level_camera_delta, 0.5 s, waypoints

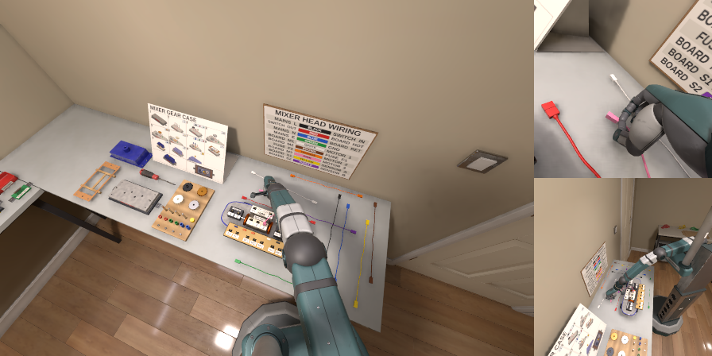R -9 929 502, -18 98 1, 6 0 100, 0, tips 18 39 107, 20 51 108, 7 44 68. Base. Head 82 58. Camera 930, 0 85 53, 100 0 0

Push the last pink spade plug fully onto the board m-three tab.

R505451501500500500500t501514492i502489492m500501495
